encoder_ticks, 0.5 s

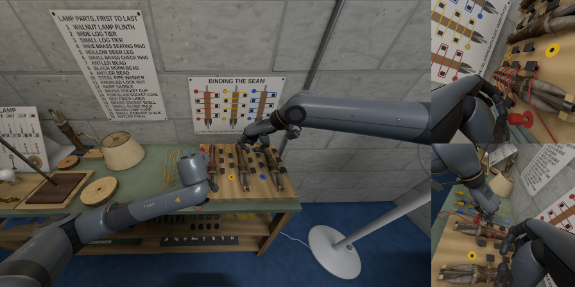R joints 97 84 -90 122 113 -44 -13, 529 -134 924, 0 0 -100, 45 89 0, 4, tips 17 32 108, 25 60 109, 6 44 75, -13 40 67. L joints 36 40 -57 125 5 -91 42, 530 76 810, 24 34 -91, -92 38 -10, 0, tips 17 -39 107, 24 -50 108, 6 -45 64, -14 -43 56. Torso joints 521. Base. Head 0 40. Camera 135 0 1286, 77 0 -64, 0 -100 0
3149,3009,1026,3437,3335,1552,1903,4,17,32,108,25,60,109,6,44,75,-13,40,67,2455,2503,1401,3465,2109,1016,2527,0,17,-39,107,24,-50,108,6,-45,64,-14,-43,56,521,0,0,2048,2047,2502

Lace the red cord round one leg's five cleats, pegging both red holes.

3149,3009,1026,3437,3335,1552,1903,4,17,32,108,25,60,109,6,44,75,-13,41,67,2452,2504,1399,3457,2105,1028,2528,0,19,-44,105,23,-46,105,6,-45,64,-14,-43,56,521,0,0,2048,2046,2502
